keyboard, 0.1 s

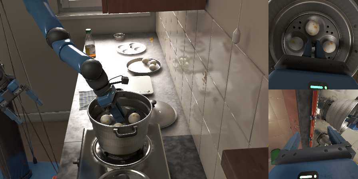R -411 649 976, 61 79 -9, 77 -55 32, 94. L -73 697 993, 42 91 -5, -13 1 -99, 16. Base. Camera 928, -1 50 87, 100 3 0

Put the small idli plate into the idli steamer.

L> f9 x15
